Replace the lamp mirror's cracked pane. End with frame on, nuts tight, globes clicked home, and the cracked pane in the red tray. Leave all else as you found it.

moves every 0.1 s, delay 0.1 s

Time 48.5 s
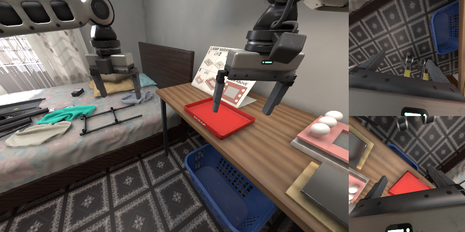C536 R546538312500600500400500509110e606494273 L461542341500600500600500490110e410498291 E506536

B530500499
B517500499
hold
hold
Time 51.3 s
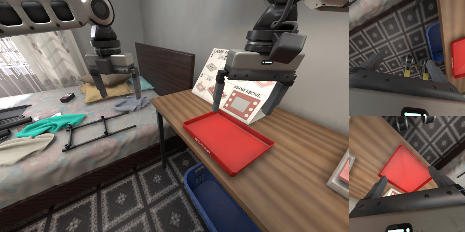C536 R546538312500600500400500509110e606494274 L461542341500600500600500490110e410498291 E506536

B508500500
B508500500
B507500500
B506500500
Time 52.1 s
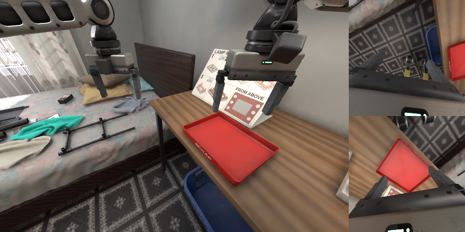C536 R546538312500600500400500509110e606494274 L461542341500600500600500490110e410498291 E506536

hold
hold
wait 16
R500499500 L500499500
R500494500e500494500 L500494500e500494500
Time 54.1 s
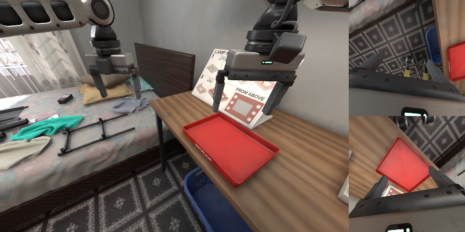C536 R546538312500600500400500509110e606494274 L461542341500600500600500490110e410498291 E506536

R500485500e500485500 L500485500e500485500
R500477500e500479500 L500477500e500479500
R500474500e499477500 L500474500e501477500
R500475500e499477500 L500475500e501477500
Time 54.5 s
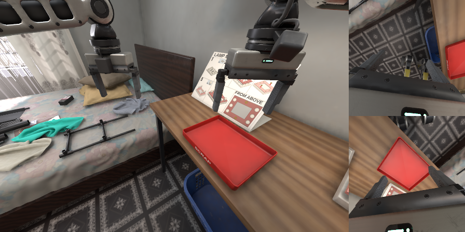C536 R546537312500600500400500509110e606494274 L461542341500600500600500490110e411498291 E506536

R500477500e500478500 L500477500e500478500
R500483500e501480500 L500483500e499480500
R500491500e501486500 L500491500e499486500
L500498500
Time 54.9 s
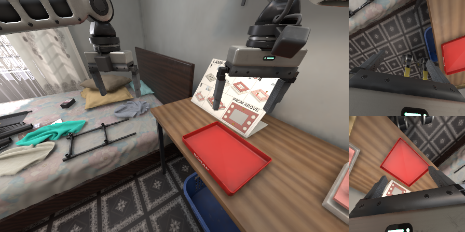C536 R546537312500600500400500509110e606494274 L461541341500600500600500490110e411498291 E506535

hold
hold
hold
hold
B500500497
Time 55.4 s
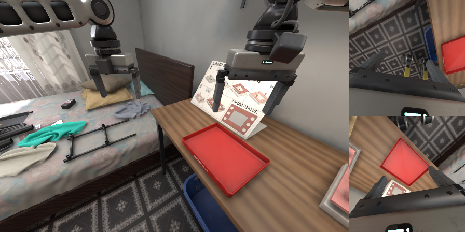C536 R546537312500600500400500509110e606494274 L461542341500600500600500491110e410498291 E506536

B500500490
B500500481
B500500471
L501500500 B500500462
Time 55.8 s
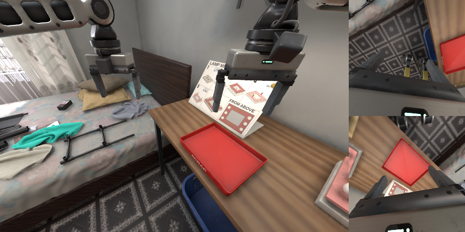C536 R546537312500600500400500509110e606494273 L461542341500600500600500490110e411498291 E506536

R501500500 B500500453
B500500446
B500500439
B500500434
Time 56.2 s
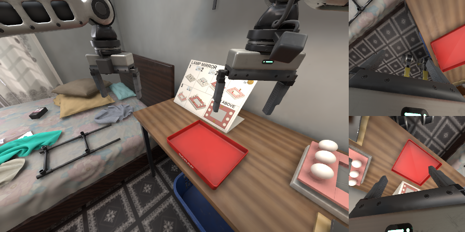C536 R546537312500600500400500509110e606494273 L461542341500600500600500490110e411498291 E506536

L501500501 B500500428
B500500424
R501500499 B500500421
B500500419
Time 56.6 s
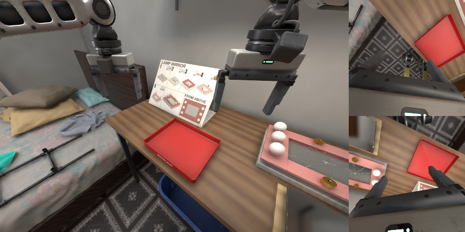C536 R546537312500600500400500509110e606494273 L461542342500600500600500490110e411498291 E506536

B500500417
B500500417
B500500419
B500500421
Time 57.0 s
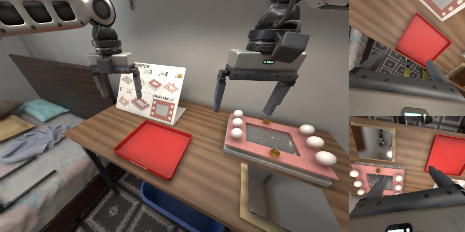C536 R546537312500600500400500509110e606494273 L461542342500600500600500490110e411498291 E506536

B500500425
B500500429
B500500434
B500500440
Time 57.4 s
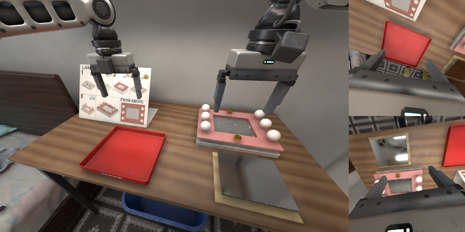C536 R546537312500600500400500509110e606494273 L461542342500600500600500490110e411498291 E506536

B500500448
R499500501 L499500499 B500500456
B500500464
B500500472
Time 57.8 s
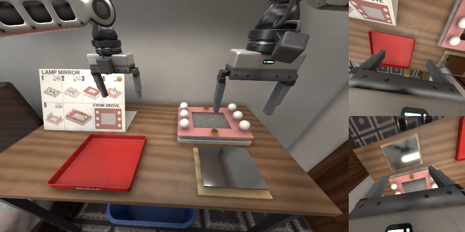C536 R546537312500600500400500509110e606494273 L461542342500600500600500490110e411498291 E506536

B500500481
R499500500 L499500500 B500500491
hold
hold
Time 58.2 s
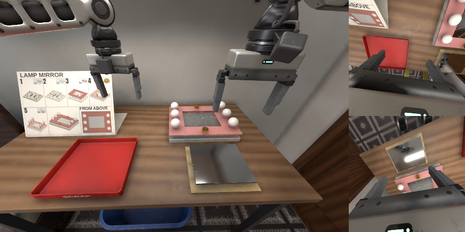C536 R546538312500600500400500509110e606494274 L461542341500600500600500491110e411498291 E506536

hold
hold
R502504505500511500460 L504503501500500500460
R503509511500523500460 L510506502500499500460
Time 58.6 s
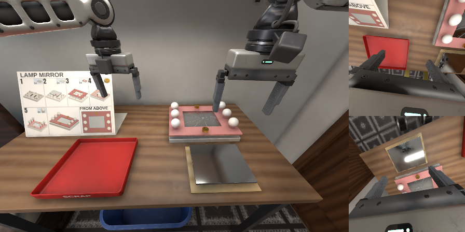C536 R546537312500600500400500509110e606494274 L461542341500600500600500490110e410498291 E506536

R505514517500534500460 L517510504500499500460
R506516520500541500460e495498503 L521512505500498500485
R506516522500544500460 L524514506
R506516522500544500467 L525515507500498500500
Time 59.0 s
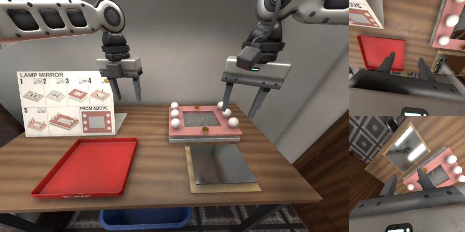C536 R548543319500600500415500553040e604494275 L467546343500600500600500492062e415499294 E506536

R506517521500544500500 L526516507500498500500
R507517521501544500500e493500506 L526516506500498500500
R507517521501544500500e492499506 L527515506500498500500
R506516521500544500500e491500507 L526515506500498500500
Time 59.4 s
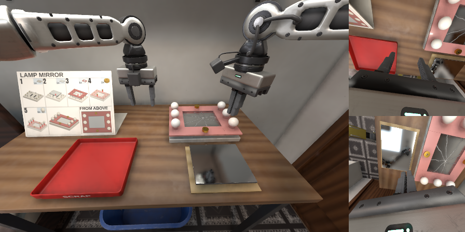C536 R550550328500600500465500594004e602494278 L478553346500600500600500495062e423501300 E506536

R506517521500545500500 L526516506501498499500
R506517522501545500500 L525516506501498499500
R506517522501544500500 L526515506500498500500e524504508
R506517521500544500500 L526515506500498500500
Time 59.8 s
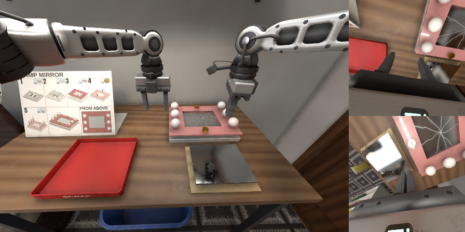C536 R553557337500600500531500595004e598495281 L489560348500600500600500498062e432503304 E506536

R506517521500544500500 L526516507
R506516521500544499500 L525516507500498500500
R506517521500544499500e490512512 L524514506500498500500
R507516521501543500500e492514512 L522513505
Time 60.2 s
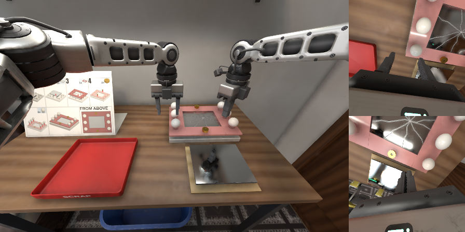C536 R556565347500600499582500557004e593498286 L500566351500600500600500501062e443507308 E506536

R505513517501536500500e495515510 L517510504501499500500
R503510512500526500500e496513507 L511507502
R502506506500514500500
hold
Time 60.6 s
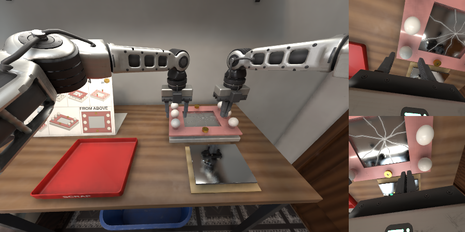C536 R558570354500600499600500507004e590504290 L508571353500600500600500503062e451510309 E506535

R500499501
L500500500
R500500500
R500502499 L500501500
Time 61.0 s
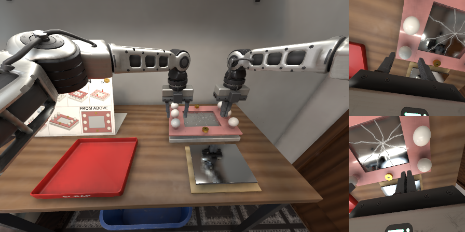C536 R558571355500600500600500503004e589505291 L508571353500600500600500503062e451510309 E506536

R498509499 L499505500
R496518499 L497511500500499500500
R497526500 L497515500
R498529500 L498516500
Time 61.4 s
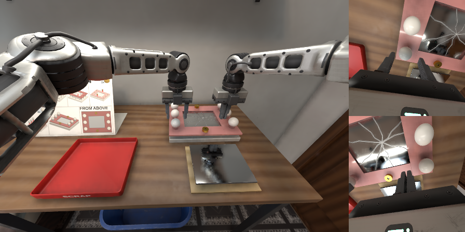C536 R557574354500600500600500503004e590506291 L507573353500600500600500503062e450511309 E506535

R499528499 L499518500e500506502
R499524499 L500519500e500505501
R500518500 L500516499
R500515501 L500511500
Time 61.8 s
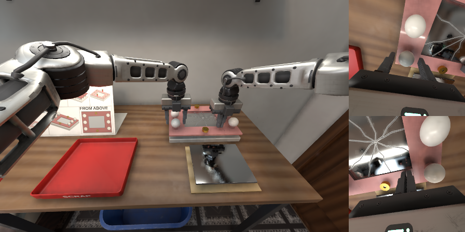C536 R557586354500600500600500503004e590511293 L507581353500600500600500504062e450514310 E506536

R500513500 L500507501
L500504502499500500500
hold
hold
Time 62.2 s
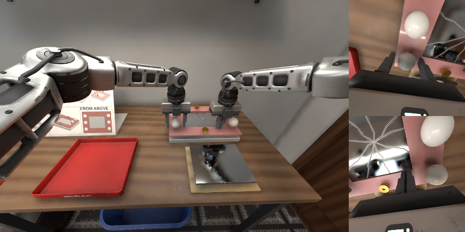C535 R557587355500600500600500503004e590512294 L507584353500600500600500504062e450516311 E506536

hold
hold
hold
R500513500500500500500 L501501502
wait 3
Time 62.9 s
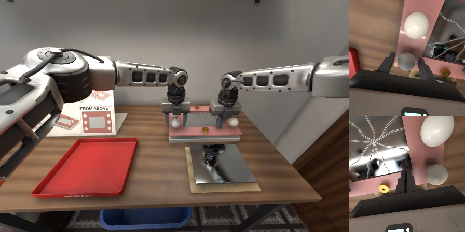C535 R557587355500600500600500503004e590512294 L507584353500600500600500504062e451516311 E506536

L500501502500500500467
hold
hold
hold
L501498501
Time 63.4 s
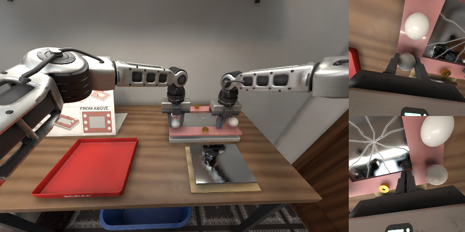C535 R557587355500600500600500503004e590512294 L507584354500600500600500504039e451516311 E506536

L501493501
L501486501
L500482501
L500485502
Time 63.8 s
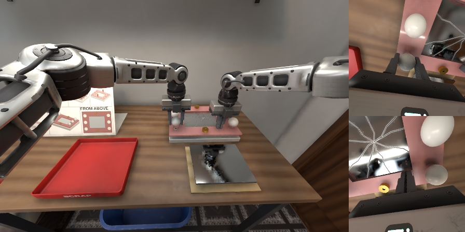C535 R557587355500600500600500503004e590512294 L507580353500600500600500504039e450514311 E506535

L500492502
hold
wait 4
L500503501
hold
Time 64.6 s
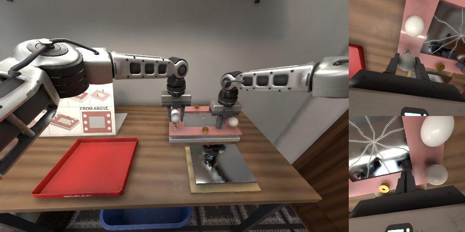C535 R557587355500600500600500503004e590512294 L507576354500600500600500504039e450512310 E506536

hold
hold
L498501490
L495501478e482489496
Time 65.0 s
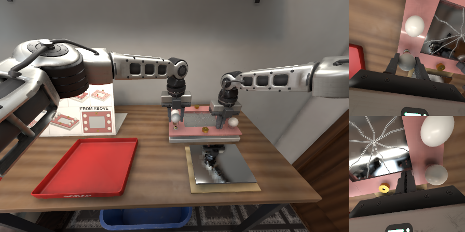C535 R557587355500600500600500503004e590512294 L507577353500600500600500504039e450513310 E506536

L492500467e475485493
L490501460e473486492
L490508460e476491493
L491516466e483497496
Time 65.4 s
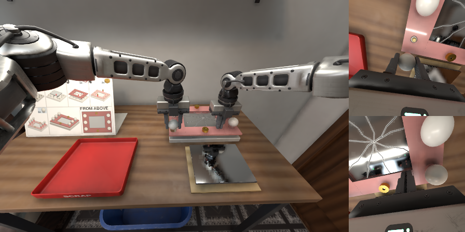C535 R557587355500600500600500503004e590512294 L504576340500600501600500504039e441507308 E506536

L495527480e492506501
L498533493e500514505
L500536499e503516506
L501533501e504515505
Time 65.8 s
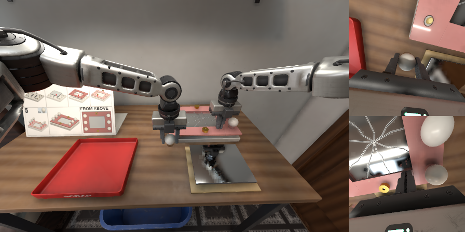C535 R557587355500600500600500503004e590512294 L501586330500600500600500504040e437509308 E506535

L501523501e504512504
L500514501e501507502
L500506501e501503501
hold
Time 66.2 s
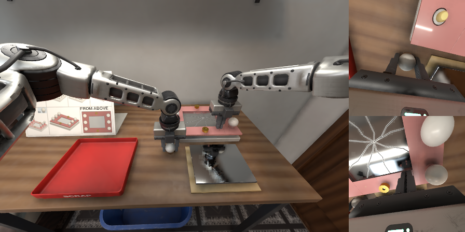C535 R557587355500600500600500503004e590512294 L501596330500600500600500504039e438514310 E506536

hold
L500503501499500500523
hold
hold
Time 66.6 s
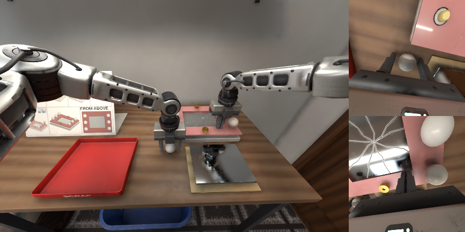C535 R557587355500600500600500503004e590512294 L501597330500600500600500504062e438514310 E506536

hold
L501493501
L501480502
L500466502
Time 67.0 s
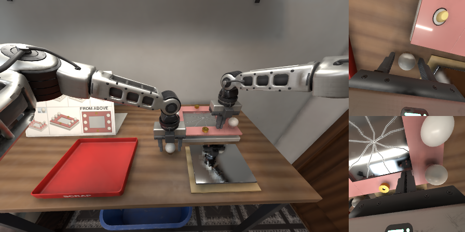C535 R557587355500600500600500503004e590512294 L501595330500600500600500504062e438514310 E506536

L500455502500500500500e494476491
L501455508501500500500e498478492
L503463521502500500500e504485495
L504477536503500500500e512494500
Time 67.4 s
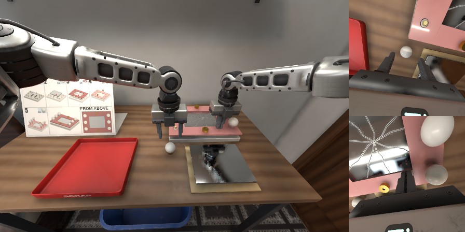C535 R557587355500600500600500503004e590512294 L501576332500600501600500504062e436506307 E506535

L506490547504500500500
L507498554505500501500
L507500557506500501500
L507501556506500500500
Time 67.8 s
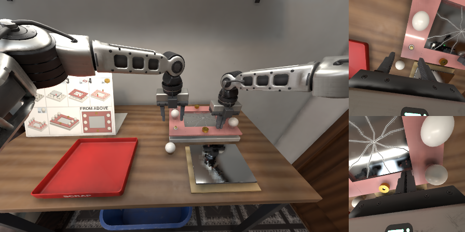C535 R557587355500600500600500503004e590512294 L504571352500600507600500504062e443506308 E506536

L506504553506500500500
L505513542505500500500e530517504
L504527526504500500500
L502538513
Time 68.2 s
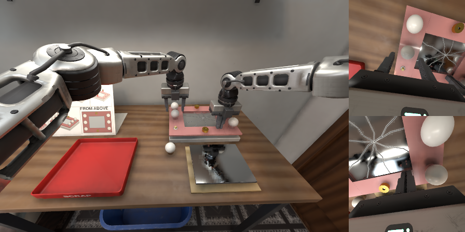C535 R557587355500600500600500503004e590512294 L506574371500599514600500504062e456514311 E506536

L501543506
L500532503
L500512501
L500500501
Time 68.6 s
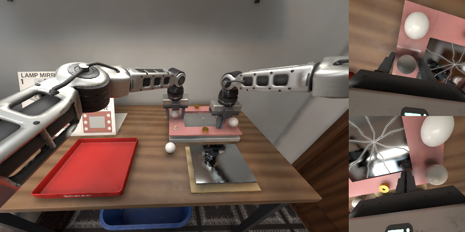C535 R557587355500600501600500503004e590512294 L506587373500599516600499504062e459522312 E506536

L500494501
L500491501500500501500
L500494501
hold
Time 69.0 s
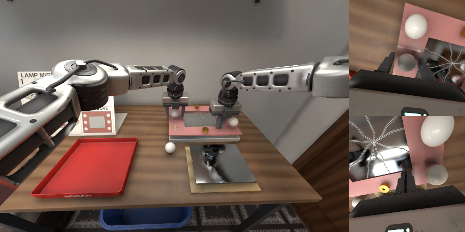C535 R557587355500600500600500503004e590512294 L506584373500599516600500504062e458521312 E506536

hold
hold
L501502502500500500467
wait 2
L500501501
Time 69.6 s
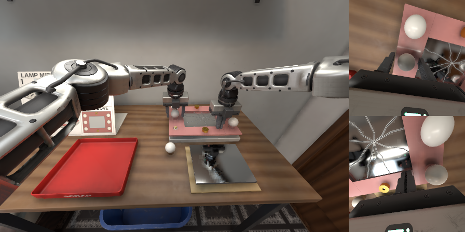C535 R557587355500600500600500503004e590512294 L506584373500599516600500504062e458521312 E506536

hold
hold
hold
hold
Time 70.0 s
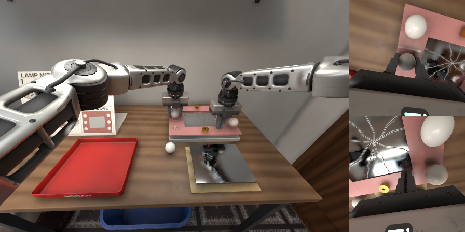C535 R557587355500600500600500503004e590512294 L506584373500599516600500504039e458521312 E506536

L501499501
L501493501
L501486501
L500481501e502488498
L494486501
L483493501
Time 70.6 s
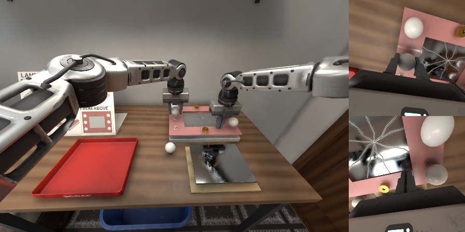C535 R557587355500600500600500503004e590512294 L506578373500599516600500504039e458518311 E506535

L470499501
L460501501
L457506501
L461513501e467499496
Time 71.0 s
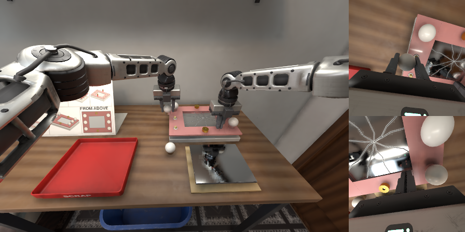C535 R557587355500600500600500503004e590512294 L495576373500599517600500504039e447514311 E506536

L472522501e479504498
L486531501e491510501
L496536501
L500535501
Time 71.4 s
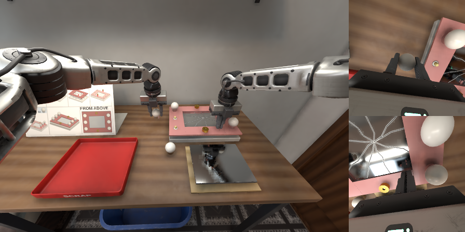C535 R557587355500600500600500503004e590512294 L482584373500599516600500504039e437516310 E506536

L501529501
L501519501
L500510501
hold
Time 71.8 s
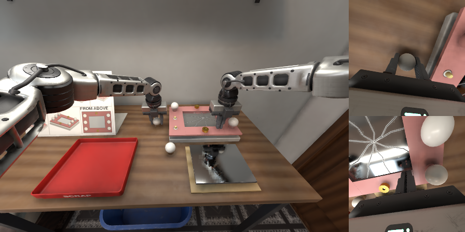C535 R557587355500600500600500503004e590512294 L482596372500599516600500504039e438522311 E506536

hold
L500502501499500500523
hold
hold
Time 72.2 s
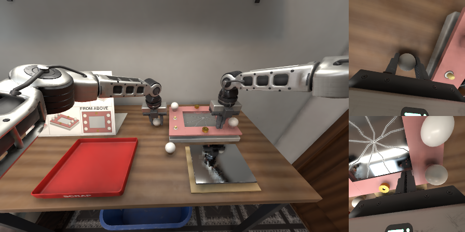C535 R557587355500600500600500503004e590512294 L482597372500599516600500504042e438523311 E506536

hold
L501499501
L501488501
L500474502
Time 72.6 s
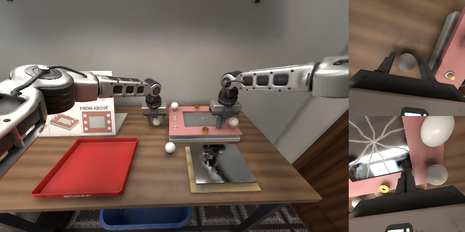C535 R557587355500600500600500503004e590512294 L482596372500599516600500504062e438523311 E506536

L500461502
L502454503501500500500e501476496
L510458510504500500500e510478497
L520468518508500501500
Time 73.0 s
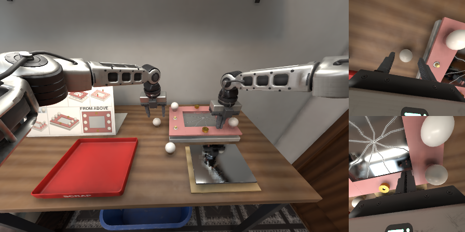C535 R557587355500600500600500503004e590512294 L483581373500599517600499504062e437515310 E506536

L531483528513500501500
L538493535517500501500
L540500536517500500500
L536505533516500500500
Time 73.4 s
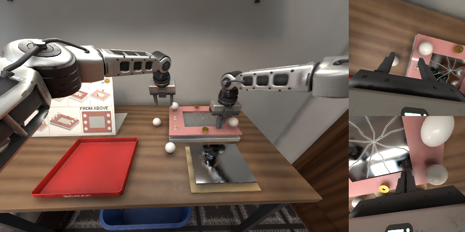C535 R557587355500600500600500503004e590512294 L494571383499594534600500504062e449513310 E506536

L525519523512500500500
L514533513507500501500e517518502
L505540507e510519502
L502538503e505518502
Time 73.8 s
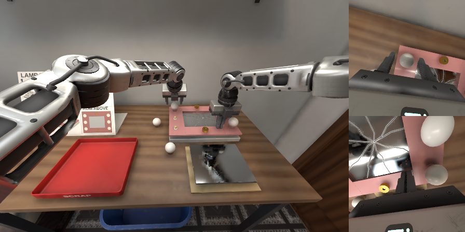C535 R557587355500600500600500503004e590512294 L505578393498587549600500504062e461520311 E506536

L500523502
L501505501
L500499500
L500493500
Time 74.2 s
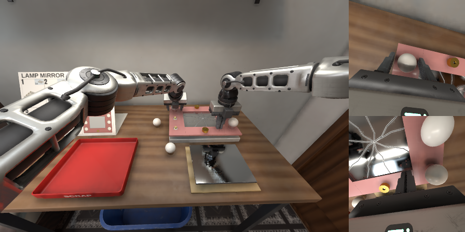C535 R557587355500600501600500503004e590512294 L506586394498586550600500504062e462524312 E506535

L500493501
L500497502
hold
hold
